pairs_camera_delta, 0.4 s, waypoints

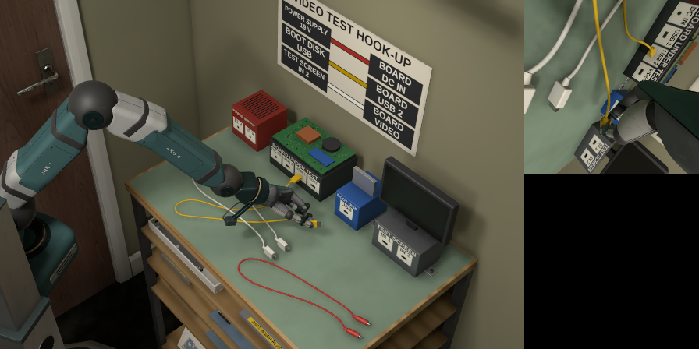R 112 112 1770, 78 62 -7, 37 -36 86, 0, tips 15 38 124, 16 57 125, 7 44 64. Base. Camera 1382, 0 -72 -70

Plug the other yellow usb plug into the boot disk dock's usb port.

position x=+15 y=-10 z=+1 rotation rx=-28.3 ry=-13.4 rz=-13.4 thumb thumb_x=+1 thumb_y=+13 thumb_z=-5 index index_x=+2 index_y=-13 index_z=-5 middle middle_x=+0 middle_y=+1 middle_z=-1 | base forward=+0 left=+0 turn_left=+0.0
